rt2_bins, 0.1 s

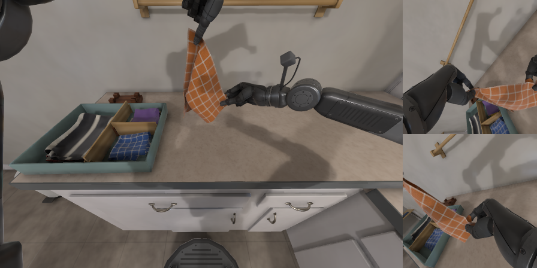R 501 -75 195, -7 90 -44, 100 8 0, 0, tips 13 40 123, 18 53 125, 7 45 63, -10 43 56, -22 42 51. L 499 9 375, 24 39 -89, -97 6 -24, 0, tips 16 -40 123, 16 -55 124, 7 -45 63, -10 -43 56, -22 -42 51. Base. Head 0 42. Camera 92 -2 434, 72 0 -69, 0 -100 0

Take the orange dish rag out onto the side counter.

0 128 128 128 128 128 128 255 128 123 129 127 133 129 128 128 129 128 128 130 128 128 128 128 128 128 128 128 128 255 128 128 128 128 128 128 128 128 128 128 128 128 128 128 128 128 128 128 128 128
